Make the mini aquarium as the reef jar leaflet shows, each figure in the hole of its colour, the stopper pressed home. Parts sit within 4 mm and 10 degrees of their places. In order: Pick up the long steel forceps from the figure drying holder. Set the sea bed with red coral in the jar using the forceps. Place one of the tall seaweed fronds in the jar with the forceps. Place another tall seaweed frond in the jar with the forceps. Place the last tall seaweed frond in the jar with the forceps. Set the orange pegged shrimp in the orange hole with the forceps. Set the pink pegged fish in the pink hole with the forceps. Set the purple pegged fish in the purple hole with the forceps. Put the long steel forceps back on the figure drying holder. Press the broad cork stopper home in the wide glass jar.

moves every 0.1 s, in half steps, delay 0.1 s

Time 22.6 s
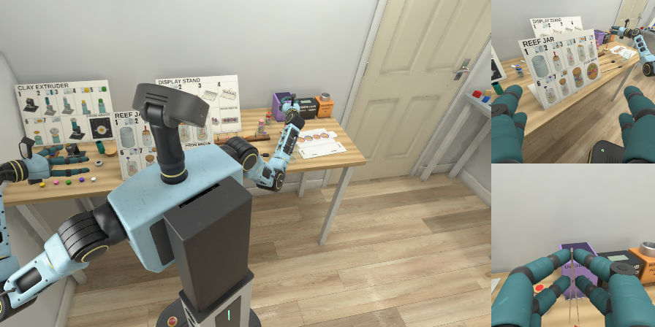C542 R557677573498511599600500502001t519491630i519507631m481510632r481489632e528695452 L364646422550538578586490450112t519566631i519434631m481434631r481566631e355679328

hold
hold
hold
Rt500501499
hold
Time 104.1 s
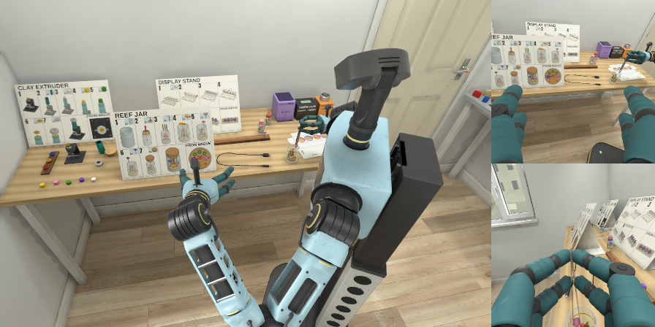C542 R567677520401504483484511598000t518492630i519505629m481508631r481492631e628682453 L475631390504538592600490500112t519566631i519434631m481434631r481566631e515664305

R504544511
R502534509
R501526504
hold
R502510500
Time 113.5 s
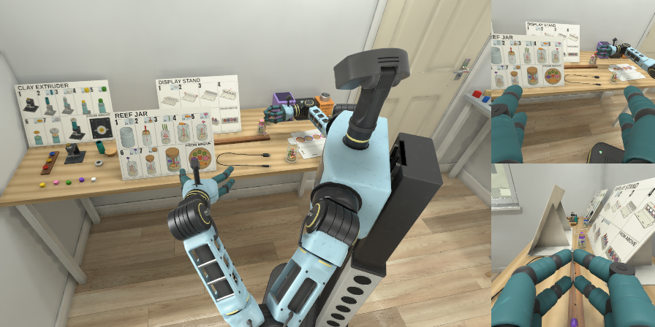C542 R530689559403510480480503598000t518493630i519506631m481508631r481492630e609680498 L475631391504538592600490500112t519566631i519434631m481434631r481566631e515664305

R500480498t500507497
R500472498
R500466498
R502460498
R502458498
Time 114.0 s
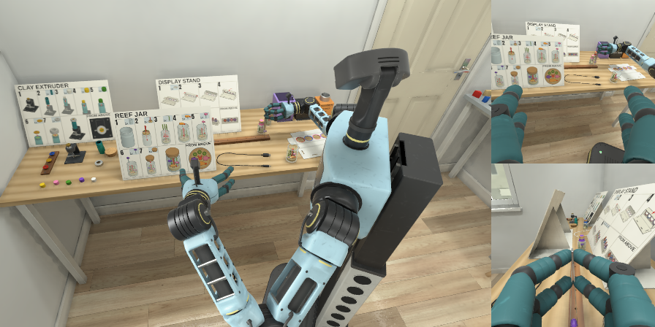C542 R530684559403511480480503598000t518493630i519506630m481508631r481492630e610680498 L475631391504538592600490500112t519566631i519434631m481434631r481566631e515664305

R502466498
hold
hold
hold
hold
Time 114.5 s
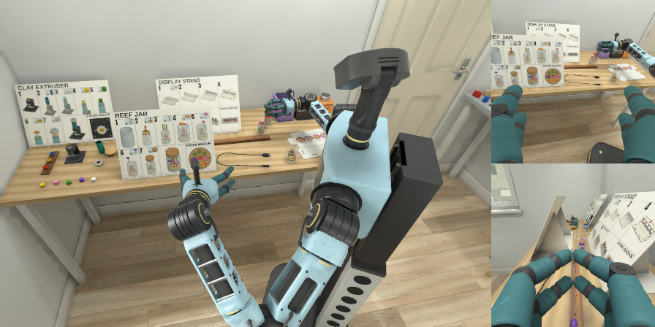C542 R530680559403511480480503598000t518493630i519506630m481508631r481492630e611679498 L475631391504538592600490500112t519566631i519434631m481434631r481566631e515664305

R503474494
R508450491
R519422477498502500500
R536408460496504501500
R558418430496506501500
R580438405496504501500e567512415
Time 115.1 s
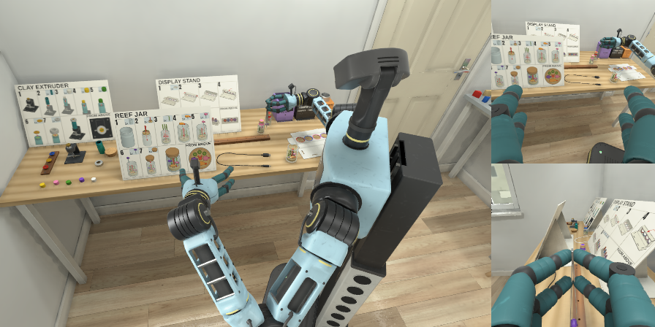C542 R532671557402511481481504598000t518493630i519506630m481508631r481492630e614679497 L475631391504538592600490500112t519566631i519434631m481434631r481566631e515664305

R595462388496504501500
R603480379496502501500
R606492376496500501500
R604502376496500501500
R598512385496504501500
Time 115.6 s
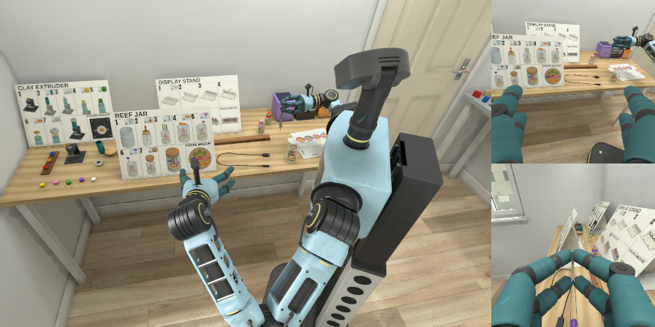C542 R548663537402510485485507599000t518493630i519506630m481508631r481492630e626681477 L475631391504538592600490500112t519566631i519434631m481434631r481566631e515664305

R585522396496506501500
R562528424498506502500i500488494m500489495r500512494
R538530452
R518524479
hold
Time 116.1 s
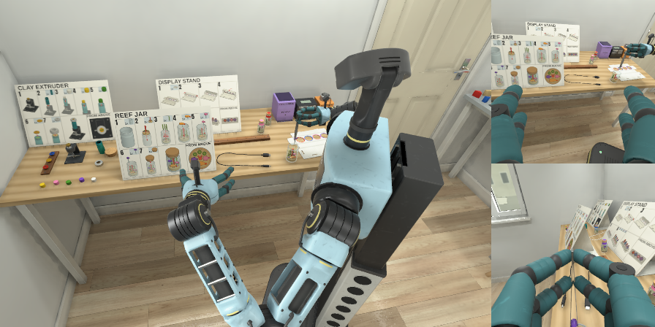C542 R563666520401509489490508599000t518493630i519506630m481508631r481492630e629681453 L475631390504538592600490500112t519566631i519434631m481434631r481566631e515664305

hold
hold
hold
hold
hold
hold
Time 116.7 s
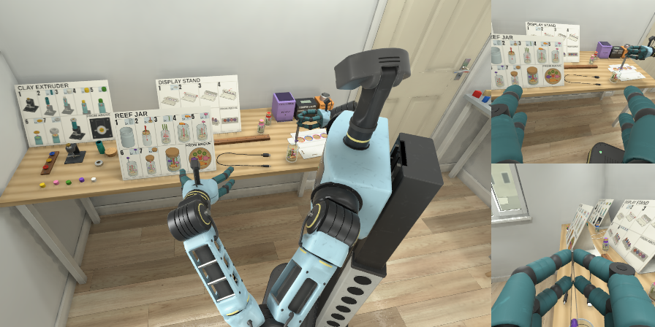C542 R564668519401509488489509599000t518493630i519506630m481508631r481492630e629681452 L475631390504538592600490500112t519566631i519434631m481434631r481566631e515664305

R502502502
hold
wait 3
R487504495
R475514491
R473538491500502500500
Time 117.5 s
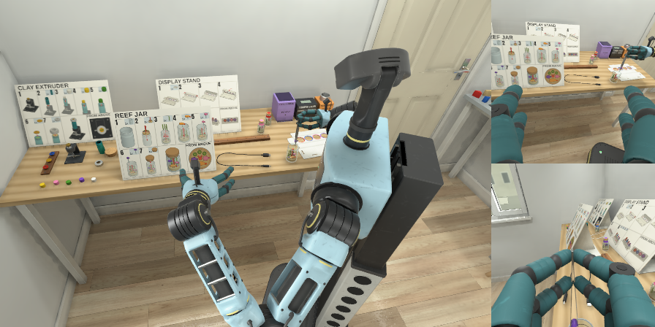C542 R563669519401509488489509599000t518493630i519506630m481508631r481492630e629681452 L475631390504538592600490500112t519566631i519434631m481434631r481566631e515664305

R481562494
R487574502
R491574506
R491562506
R493550507
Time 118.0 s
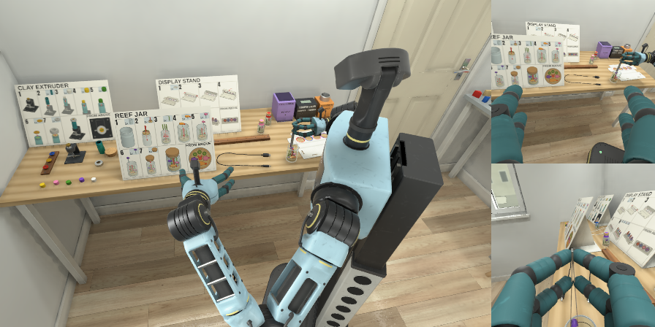C542 R559680519401509489490509599000t518493630i519506630m481508631r481492630e625683450 L475631390504538592600490500112t519566631i519434631m481434631r481566631e515664305

R495534503
R500522502
hold
R502506500
hold
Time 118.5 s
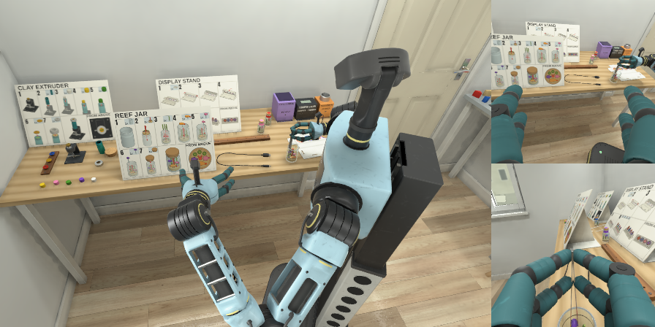C542 R558686519401509489490508599000t518493630i519506630m481508631r481492630e624684450 L475631390504538592600490500112t519566631i519434631m481434631r481566631e515664305

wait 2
R502500500
R502502500
R504504501
R502506500
R502506500
R502506500
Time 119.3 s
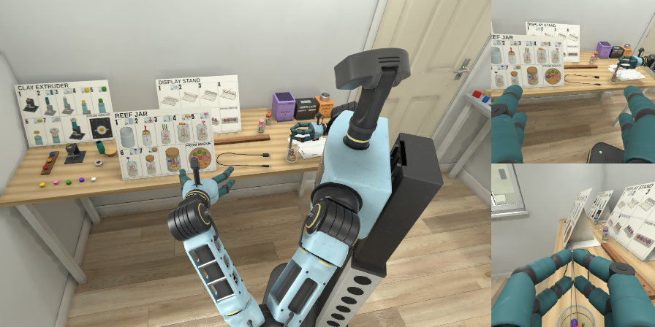C542 R559686519401509489490509599000t518493630i519506630m481508631r481492630e624684450 L475631390504538592600490500112t519566631i519434631m481434631r481566631e515664305

R502508502
R501508504
R501510504
R502510502
hold
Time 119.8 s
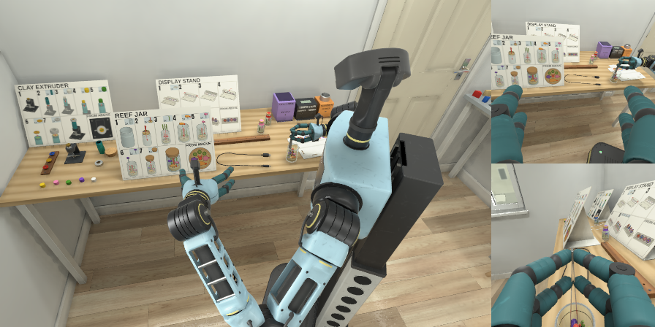C542 R558688520401509489490509599000t518493630i519506630m481508631r481492630e623684450 L475631390504538592600490500112t519566631i519434631m481434631r481566631e515664305

hold
Rt500506498
hold
hold
hold
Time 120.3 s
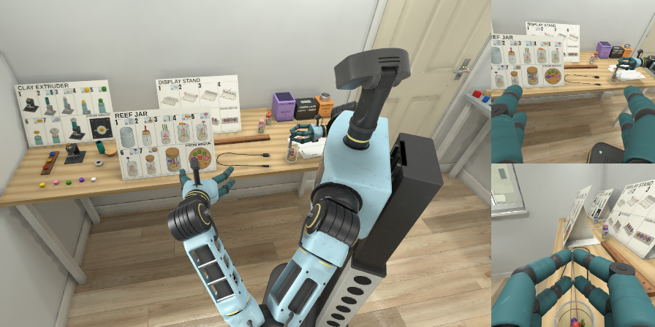C542 R559689520401509489490509599000t518492631i519506630m481508631r481492630e623684450 L475631390504538592600490500112t519566631i519434631m481434631r481566631e515664305

hold
hold
Rt500504498i500491495m500493497r500509496
Rt500503499i500493497m500495498r500507497
Rt500502500i500495498m500497499r500505498
Ri500496498m500498499r500504498
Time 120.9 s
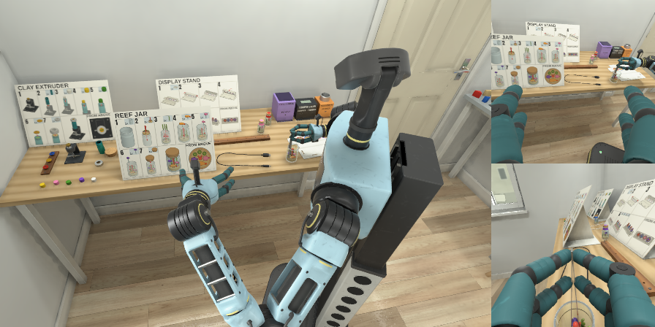C542 R559689520401509489490509599000t518492631i519506630m481509631r481492630e623684450 L475631390504538592600490500112t519566631i519434631m481434631r481566631e515664305

Rt500502499i500497499r500503499
Ri500498499m500498499r500502499
Rt500501499r500501499
Ri500498499m500501500r500501500
Ri500499500r500501500
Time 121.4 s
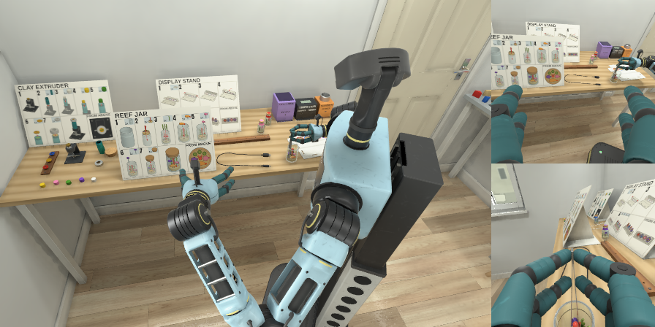C542 R559689520401509489490509599000t518492631i519507631m481509631r481491630e623684450 L475631390504538592600490500112t519566631i519434631m481434631r481566631e515664305

Rt500501500r500501500
Rm500498500
Ri500498499
hold
hold
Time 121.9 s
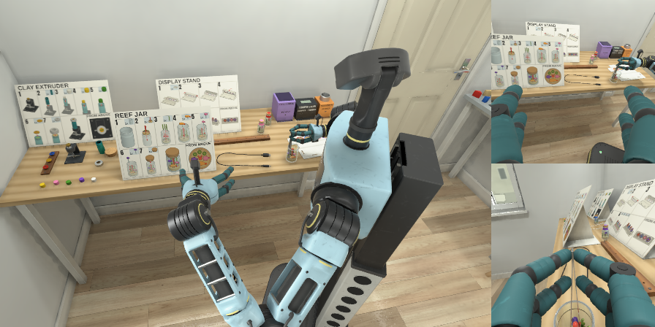C542 R559689520401509489490509599000t518491631i519508631m481510632r481491631e623684450 L475631390504538592600490500112t519566631i519434631m481434631r481566631e515664305

hold
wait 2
R502486502
R502468502
R502436502
R502412500
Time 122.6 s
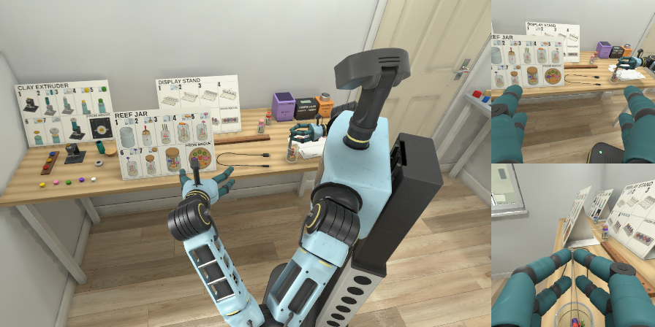C542 R559687520401509489490509599000t518491631i519507631m481510632r481491631e623684451 L475631390504538592600490500112t519566631i519434631m481434631r481566631e515664305

R500412500
R500428498
R500456498
hold
hold
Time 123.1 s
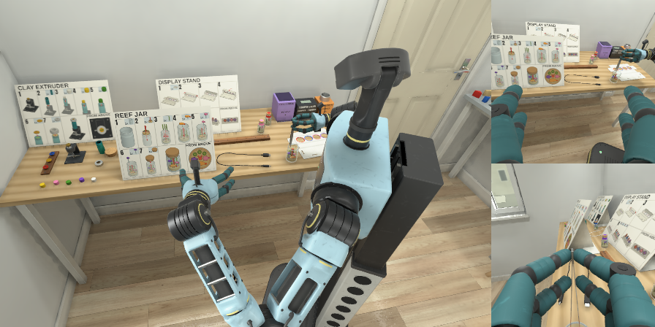C542 R558674520401510489490509599000t518491631i519507631m481510632r481491631e626683453 L475631390504538592600490500112t519566631i519434631m481434631r481566631e515664305

hold
hold
hold
R489492502500498498500t500502499m500496498
R471486504501496494500t500504498i500495498m500493497r500505498
R429482507501492486500
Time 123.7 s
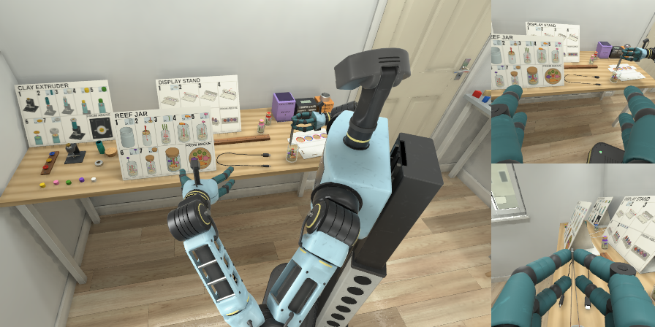C542 R558672520401510489489509599000t518492631i519508631m481510631r481491631e626683453 L475631390504538592600490500112t519566631i519434631m481434631r481566631e515664305

R390484509502490480500m500495498
R361488512503488474500
R347492513506488471500
R342496514508486469500t500503499i500495498
R340500514508486469500
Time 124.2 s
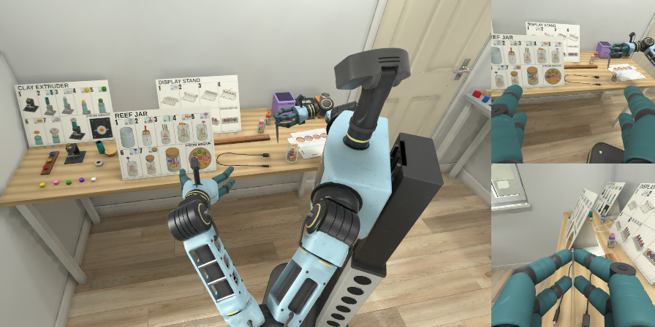C542 R536670522405524481483509598000t518492631i519507631m481508631r481491630e625683468 L475631390504538592600490500112t519566631i519434631m481434631r481566631e515664305

R342504516509486465500
R345508521512486461500
R360512526515488454500
R384514530518490450500
R418518535518494449500
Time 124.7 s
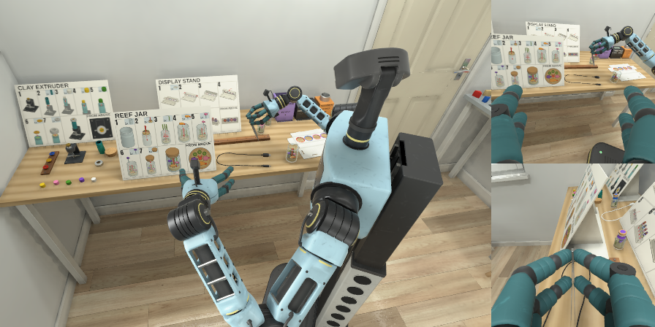C542 R509672525414544473475509596000t518492631i519507631m481508631r481491630e613678498 L475631391504538592600490500112t519566631i519434631m481434631r481566631e515664305

R448520537519496447500
R478522539521498447500
R500524541521500447500
R513526539521500447500m500497499
R517528536521500447500
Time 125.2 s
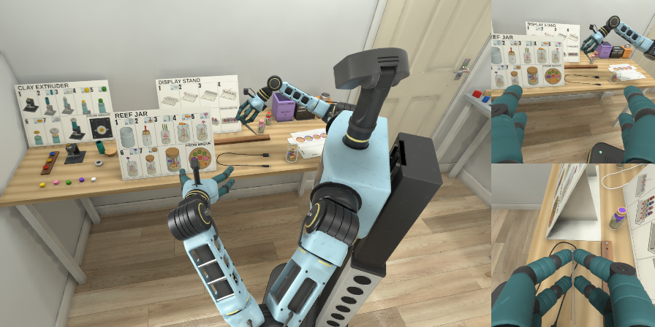C542 R498678532438575477473507596000t518492631i519507631m481508631r481491630e601661518 L475631391504538592600490500112t519566631i519434631m481434631r481566631e515664305

R516528532521500447500
R513530525519500447500
R508532520519502447500
R504534513519502447500
R497538506521502447500
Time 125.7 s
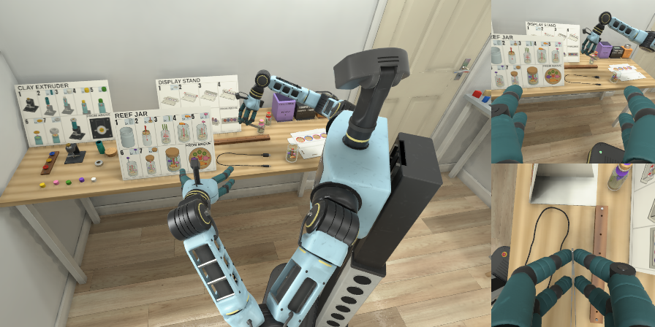C542 R501684538468594487475504597000t518492631i519507631m481508631r481491630e592652524 L475631391504538592600490500112t519566631i519434631m481434631r481566631e515664305

R492544498521500447500
R491566496519500453500
R491590494516500458500
R495620495512500472500
R497638495
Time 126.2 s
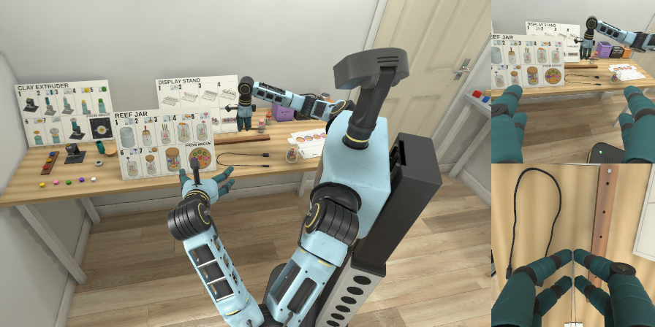C542 R500696539499600498476501597000t518492631i519507631m481508631r481491630e576654522 L475631391504538592600490500112t519566631i519434631m481434631r481566631e515664305

R501638496
R503626496502498502500i500494497
R505592497501500506500
R503560496500500508500
hold
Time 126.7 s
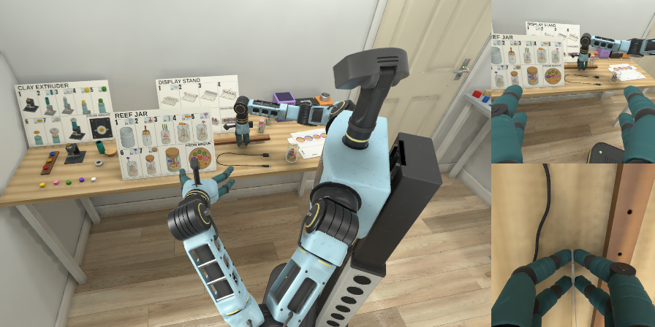C542 R500719538503600500476500597000t518492631i519507630m481508631r481491630e572660517 L475631391504538592600490500112t519566631i519434631m481434631r481566631e515664305

R502514498
hold
R502502498500500502500
hold
hold
Rt500502499i500496498m500498499r500503499 L500500492496494499500t500494500i500506500m500506500r500494500
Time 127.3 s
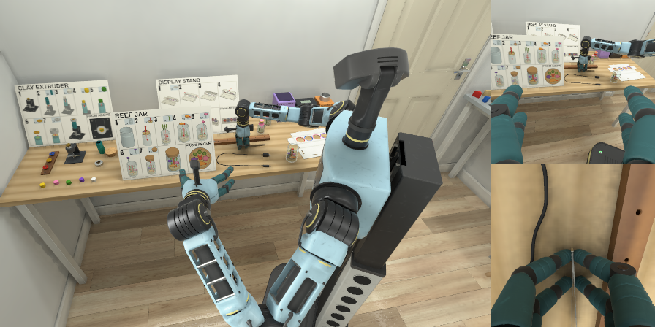C542 R500722538500600500476500597000t518492631i519507630m481508631r481492630e574662517 L475631391504538592600490500112t519566631i519434631m481434631r481566631e515664305

Rt500501500i500499500m500499500r500501500 L497500483493486497500t500488500i500512500m500512500r500488500
Rt500499500i500501500m500501500r500499500 L491500472487474493500t500488500i500512500m500512500r500488500
Rt500497500i500503500m500503500r500497500 L489500463483464491500t500489500i500511500m500511500r500489500
R502496498t500495500i500505500m500505500r500495500 L486500457482456490500t500489500i500511500m500511500r500489500
R502490500t500483500i500518500m500518500r500482500 L484500454480454488500t500489500i500511500m500511500r500489500
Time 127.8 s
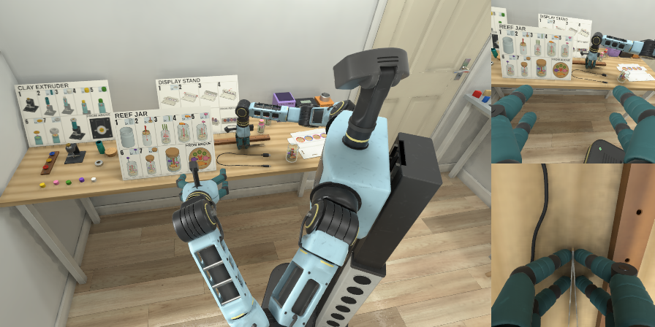C542 R500722538500600500476500597002t518490631i519509631m481510631r481489631e574662517 L473632387493544590598487514089t519552631i519447631m481447631r481553631e517663302

R502480500t500478500i500523500m500523500r500477500 L484500454480452486500t500497500i500501500m500501500r500499500
R500468500t500481500i500520500m500519500r500481500 L482500454481452484500t500491500i500515500m500515500r500485500
R500450498 L482500454483452484500t500497500i500504500m500504500r500496500
R501432496r500496500 L483502452483452482500
R502416490499500504500 L483502452485454483500t500492499i500511499m500511499r500489499
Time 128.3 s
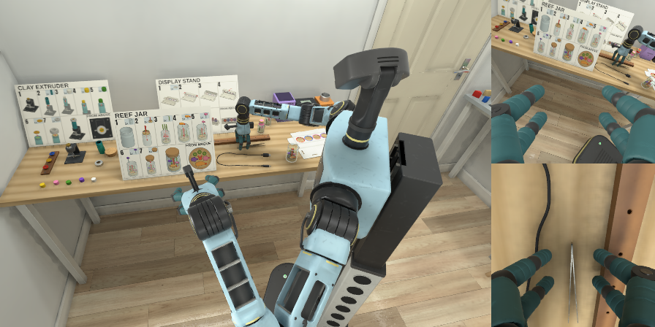C542 R500717538500600500476500597048t518468631i519532631m481532631r481468631e574661517 L469632378472556578588482545065t519541631i519460632m481460632r481540632e520657296

R502408480496502509500 L483502452485454481500t500500499i500500499m500500499r500500499
R501412464495506517500 L482500454486452479500t500501500
R500420447493508525500e546484517 L482500454486452479500i500495500m500495500r500505500
R498428436492510531500 L482500454488452477500
R499434431492512533500 L482502454490452478500
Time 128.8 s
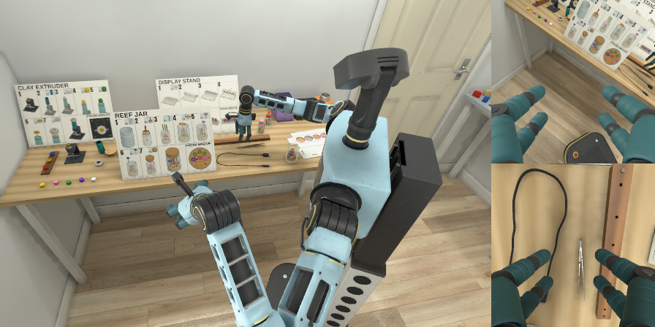C542 R499701533491600499479499598049t518467631i519533631m481533631r481467631e578658520 L465633369459567561567477571064t519541631i519460631m481460631r481540631e521650292

R498434428491512535500 L481502453492452478500
R498434428493512535500 L481502453494452476500
R498434426493510537500 L481502453494452476500
R498434426493510537500 L481502453496452477500
R498432426493510537500 L481500453496452477500
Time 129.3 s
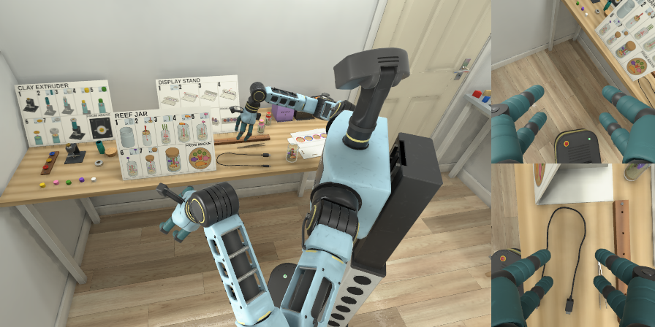C542 R498689520468595497486499599049t518467631i519533631m481533631r481467631e589655522 L461634360454577544538472588066t519541631i519459631m481459631r481541631e522642289

R498432426493512535500 L481500453499452475500
R498430428495512536500 L481500453501452476500
R498430428495512536500 L481502453503454476500
R498436435496510532500 L481502451505454476500
R499444445497508528500 L481502451505452476500
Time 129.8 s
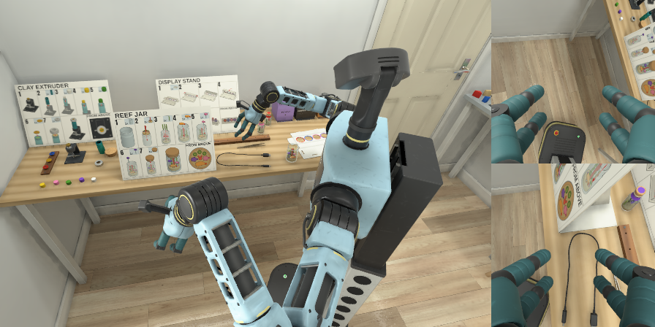C542 R497676506446584498495499600049t518467631i519533631m481533631r481467631e597654523 L457634351455584530504468595066t519541631i519459631m481459631r481541631e522633287

R498456457498506522500 L479502453507452477500
R500466469499504516500 L479502453509452477500
R500478480 L479502453510452480500
L481502453510452480500
R501494494499500504500 L481502451512452480500
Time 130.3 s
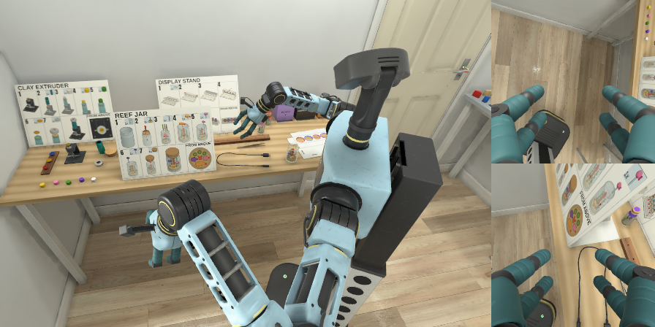C542 R496668499437577499498500600049t518467631i519533631m481533631r481467631e598655522 L453635342461589522470465589066t519541631i519459631m481459631r481541631e523627286

R502498498 L481502453512454480500
L484502458511460484500
L488500467509468487500
L494500478505478493500
hold
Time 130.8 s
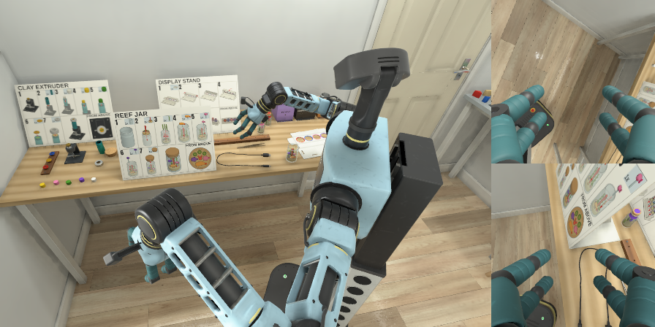C542 R496668499436576499498500600049t518467631i519533631m481533631r481467631e599655522 L449636334466592519444464575066t519541631i519459631m481459631r481541631e523623286

L501500496
hold
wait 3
L504498499
hold
hold
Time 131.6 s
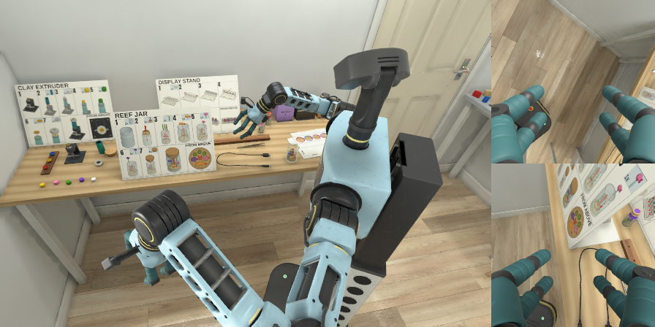C542 R496668499436576499498500600049t518467631i519533631m481533631r481467631e599655522 L449636333466592518441464572066t519541631i519459631m481459631r481541631e523623286

L504498501
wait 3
E506500
E522500
E547501
E577503
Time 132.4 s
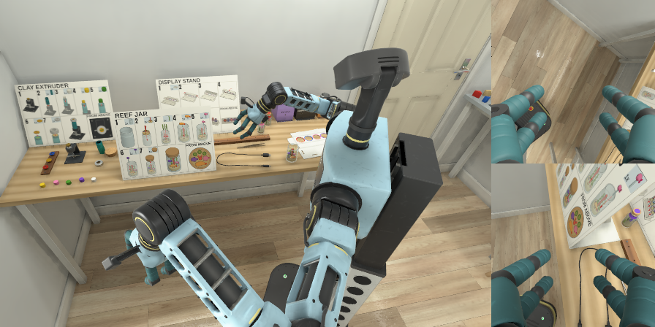C542 R496668499436576499498500600049t518467631i519533631m481533631r481467631e599655522 L449636333466592518441464572066t519541631i519459631m481459631r481541631e523623286

E606504
E632505
E653506
E667506
E675507
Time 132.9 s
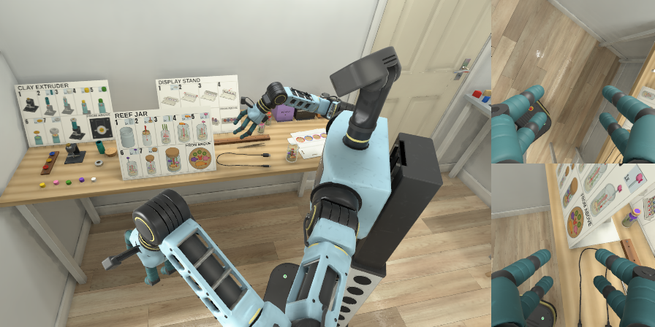C542 R496668499436576499498500600049t518467631i519533631m481533631r481467631e599655522 L449636333466592518441464572066t519541631i519459631m481459631r481541631e523623286

E676506
E670506
E656506
E637505
E612504
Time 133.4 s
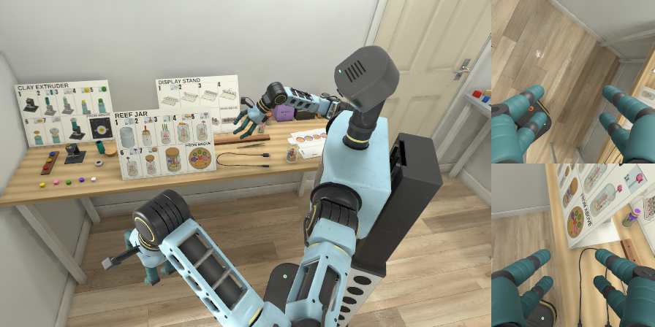C542 R496668499436576499498500600049t518467631i519533631m481533631r481467631e599655522 L449636333466592518441464572066t519541631i519459631m481459631r481541631e523623286

E582503
E550502
hold
hold
hold
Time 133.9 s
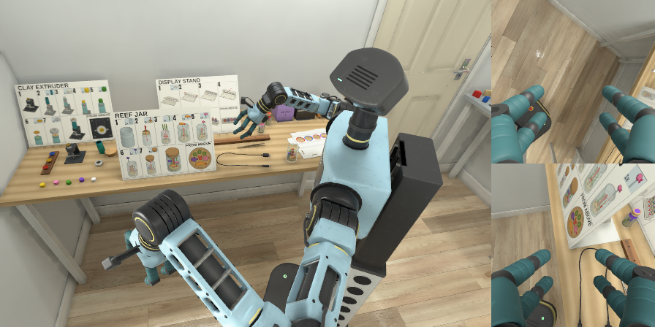C542 R496668499436576499498500600049t518467631i519533631m481533631r481467631e599655522 L449636333466592518441464572066t519541631i519459631m481459631r481541631e523623286

hold
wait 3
B501502497
B503507491
B505513483
B507519476
